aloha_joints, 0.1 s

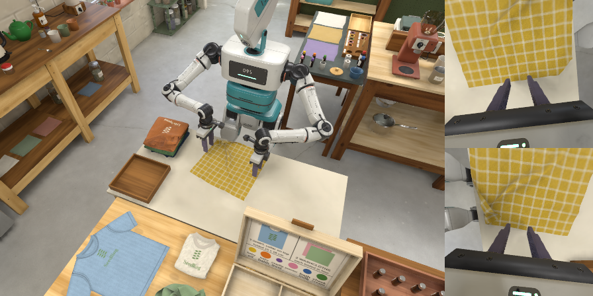R joints 60 29 -67 107 -113 102 -13, 416 -101 848, 0 2 -100, 99 -13 0, 46. L joints 60 41 -64 102 -111 99 -41, 456 195 845, 0 -1 -100, -100 9 0, 46. Torso joints 356. Base. Camera 1292 377 2018, -59 -26 -76, -41 91 0
[1.039, 0.707, -1.114, 1.782, -1.939, 1.726, -0.710, 0.36, 1.044, 0.510, -1.176, 1.865, -1.975, 1.778, -0.229, 0.36, 0.356, 0.000, 0.000, 0.000]

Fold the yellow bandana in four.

[1.036, 0.704, -1.118, 1.778, -1.947, 1.723, -0.708, 0.36, 1.064, 0.492, -1.213, 1.843, -1.975, 1.774, -0.206, 0.36, 0.355, 0.000, 0.000, 0.000]
